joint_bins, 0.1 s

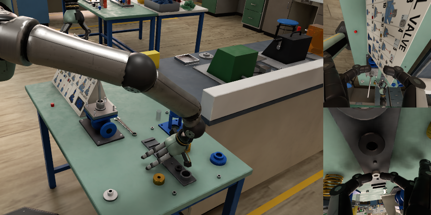R joints 80 40 -127 60 -35 41 -55, 573 -308 14, -6 49 -87, -100 1 8, 15, tips 0 -19 129, 23 96 134, 0 13 131, -23 94 136. L joints 130 64 -128 116 -70 24 -38, 464 300 302, 0 -25 -97, 100 0 0, 24, tips 0 22 129, 23 -102 130, 0 -20 131, -23 -102 130. Torso joints 782. Base. Camera -8 -1040 778, 51 70 -50, 83 -56 7

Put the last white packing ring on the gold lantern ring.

131 130 128 131 126 127 128 0 128 128 128 128 126 129 128 128 128 128 127 129 128 128 128 128 128 128 128 49 128 128 128 128 128 128 128 128 128 128 128 128 128 128 128 128
